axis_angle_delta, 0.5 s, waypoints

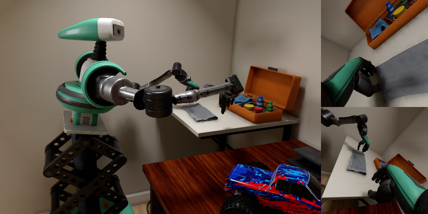R 583 -293 115, 15 31 -94, 43 84 34, 30, tips 15 25 125, 21 70 125, 4 69 125, -13 70 122, -27 71 109. L 613 76 50, 2 10 -99, -100 -9 -3, 33, tips 15 -23 124, 21 -70 125, 4 -71 125, -12 -71 122, -28 -74 109. Base. Camera -102 -1298 498, 33 89 -31, 94 -35 1

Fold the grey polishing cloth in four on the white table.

right position: 0.0 0.0 0.0; gripper: 3.0; thumb: 0.0 -0.1 0.0; index: 0.0 0.0 0.0; middle: 0.0 0.0 0.0; ring: 0.0 0.0 0.0; little: 0.0 0.0 0.0
left position: 0.4 0.1 -3.1; rotation: 0.19 0.70 0.68 1.6; gripper: 3.3; thumb: 0.0 0.0 0.0; index: 0.0 0.0 0.0; middle: 0.0 -0.1 0.0; ring: 0.0 0.0 0.0; little: -0.1 0.0 0.0
base: 0.0 0.0 0.0
